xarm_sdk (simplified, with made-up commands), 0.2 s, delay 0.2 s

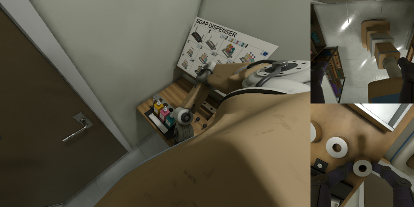R 130 -265 867, 0 0 -100, -50 87 0, 30, tips 0 -23 146, 0 24 147. L 332 230 1363, -18 0 -98, 0 -100 0, 126, tips 0 75 146, 0 -74 147. Base. Head -40 55. Camera 70 -47 1582, 44 -37 -82, -64 -77 0
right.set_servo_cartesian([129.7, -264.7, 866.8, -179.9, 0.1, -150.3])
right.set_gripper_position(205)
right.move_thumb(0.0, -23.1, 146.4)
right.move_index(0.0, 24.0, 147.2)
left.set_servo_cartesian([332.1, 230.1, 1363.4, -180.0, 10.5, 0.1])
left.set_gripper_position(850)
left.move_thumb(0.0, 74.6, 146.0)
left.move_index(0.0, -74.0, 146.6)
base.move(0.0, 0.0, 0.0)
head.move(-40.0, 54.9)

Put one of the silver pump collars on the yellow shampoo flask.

right.set_servo_cartesian([130.0, -264.5, 871.4, -179.9, 0.1, -150.3])
right.set_gripper_position(89)
right.move_thumb(0.0, -8.9, 141.0)
right.move_index(0.0, 4.0, 139.5)
left.set_servo_cartesian([331.9, 229.9, 1363.4, -180.0, 10.4, 0.0])
